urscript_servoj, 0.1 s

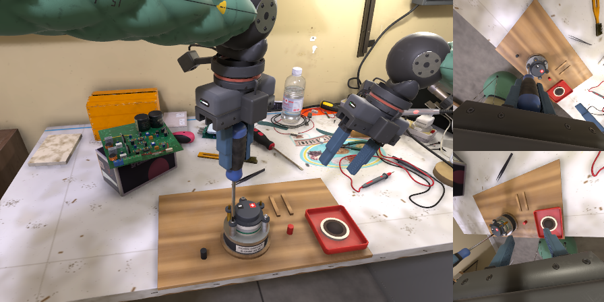R joints 121 77 -110 123 111 -72 65, 628 -362 923, 15 39 -91, -33 -84 -42, 60. L joints 124 13 -108 99 -58 77 88, 669 -150 990, 0 1 -100, 18 -98 -1, 29. Torso joints 452. Camera 342 65 1261, 71 -43 -56, -52 -86 1
servoj([2.1102, 1.3503, -1.9239, 2.1410, 1.9361, -1.2558, 1.1301]) # right
rq_move(116) # right
servoj([2.1713, 0.2188, -1.8839, 1.7228, -1.0129, 1.3498, 1.5287]) # left
rq_move(188) # left
set_torso([0.452])

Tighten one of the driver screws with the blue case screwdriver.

servoj([2.1039, 0.2399, -1.8095, 1.7280, -1.0760, 1.4003, 1.0548]) # left
rq_move(255) # left
